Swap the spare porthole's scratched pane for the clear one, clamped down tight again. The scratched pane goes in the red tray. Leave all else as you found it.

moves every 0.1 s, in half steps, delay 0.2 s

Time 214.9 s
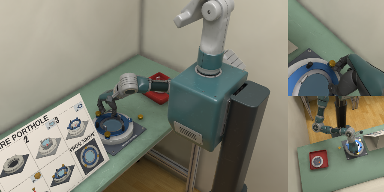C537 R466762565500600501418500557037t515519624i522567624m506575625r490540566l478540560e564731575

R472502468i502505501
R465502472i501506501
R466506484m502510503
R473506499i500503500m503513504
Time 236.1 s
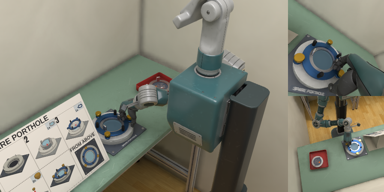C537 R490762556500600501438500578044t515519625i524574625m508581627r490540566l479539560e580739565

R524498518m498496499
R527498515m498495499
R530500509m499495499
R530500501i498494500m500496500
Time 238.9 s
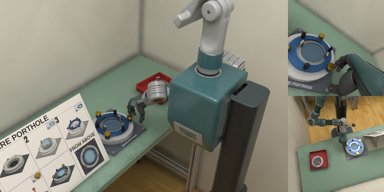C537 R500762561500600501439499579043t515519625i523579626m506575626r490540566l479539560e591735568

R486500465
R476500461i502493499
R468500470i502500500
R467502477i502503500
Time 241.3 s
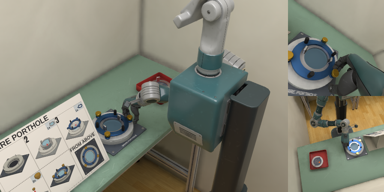C537 R494763560500600500439499579044t515519625i525578626m506577626r490540566l479539560e585738566

R531500499i498492499
R525502488i498489499
R517502480i498488499
R505500472i499487499
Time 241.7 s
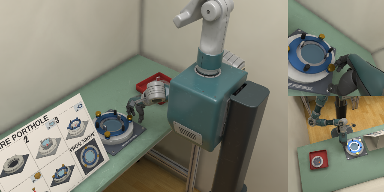C537 R499763561500600501439499579044t515519625i524581626m506574625r490540566l479539560e591736567

R495500468i500488498
R484500465
R475500465i502497499e472510492
R473502477i502503501
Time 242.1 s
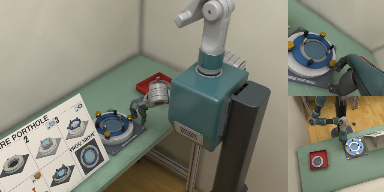C537 R500763556500600500439500579037t515519625i522567624m506574625r490540566l479539560e589738565

R467502482i502505501m501503501
R463502487i501506501
R463504495m502511504
R472506509m502514504
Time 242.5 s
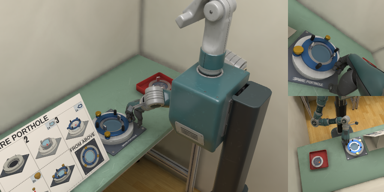C537 R496762553500600501440499580034t515519625i524570625m505565622r490540566l479539560e584740563

R485506519m502515504
R496506527m502515504
R506502528m500510502
R518500528
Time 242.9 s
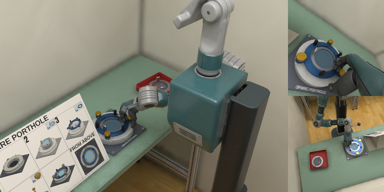C537 R490763554500600500438500579041t515519625i524574625m508575626r490540566l479539560e580740563

R523498522m498499500
R526498516m499496499
R529500514m499493498
R533500509i497496500m499494498
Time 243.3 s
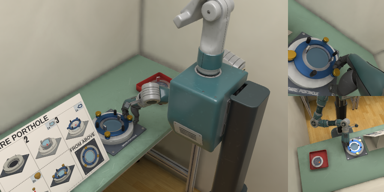C537 R494763560500600500438500579046t515519625i526578625m507581627r490540566l479539560e585738566

R533500501i497492500m500496499
R524500487i497489500m500498500
R514500477i498489499
R502500469i499491499
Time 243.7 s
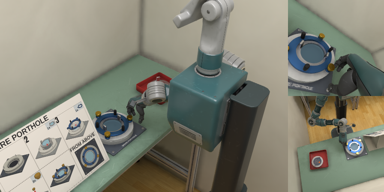C537 R500763561500600500439500579043t515519625i523578626m506575625r490540566l479539560e591736567

R495500468
R495494473i502495499
R497488480e496498507
R498484493i502502500
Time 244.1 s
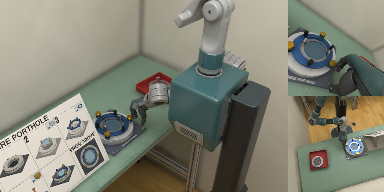C537 R501762557500600500439500579038t515519625i521568625m506575625r490540566l479539560e590738565

R499484501i501504501
R483490512i501505501
R468498522
R457502528
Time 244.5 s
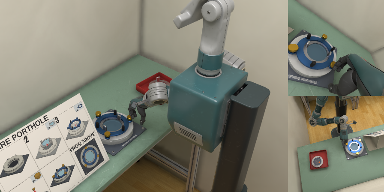C537 R499760557500600500439500579039t515519625i523571625m506575625r490540566l479539560e588737566

R458506526i500504500
R472516518i500505500
R489522506i500502500
R501514496
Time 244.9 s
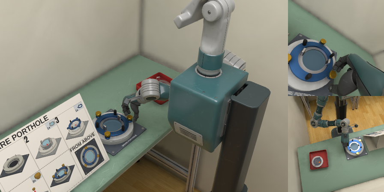C537 R491761562500600500439500579041t515519625i524575625m506574625r490540566l479539560e582737567

Ri500499500
hold
R499500499
R499500499500494500500
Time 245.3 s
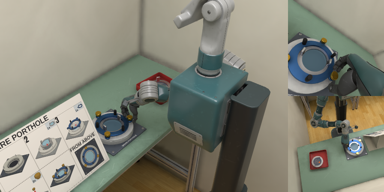C537 R491763562500600500439500579041t515519625i524575625m506574625r490540566l479539560e583738567

R499498499500468500500
R501498499500438500500
R501498499500410500500e559426571
R501500499500394500500
